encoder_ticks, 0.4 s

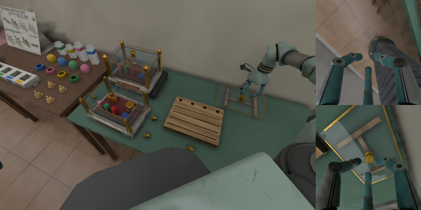R joints 77 74 -95 58 -110 88 -119, 412 -666 90, 0 0 -100, -23 -97 0, 40, tips 0 -28 147, 24 14 147, -24 14 147. L joints 121 78 -107 138 -114 116 -27, 299 344 273, 0 0 -100, 67 -74 0, 34, tips 0 25 146, 21 -13 147, -22 -13 147. Torso joints 408. Base. Camera 93 -26 636, 58 -21 -79, -34 -94 0
2924,2894,973,2712,801,3048,695,40,0,-28,147,24,14,147,-24,14,147,3429,2939,835,3621,749,3370,1743,34,0,25,146,21,-13,147,-22,-13,147,408,0,0,2048

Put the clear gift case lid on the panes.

2877,2867,978,2667,838,3001,685,40,0,-28,146,24,14,147,-24,14,147,3429,2939,835,3621,749,3370,1743,34,0,25,146,21,-13,147,-22,-13,147,408,0,0,2048
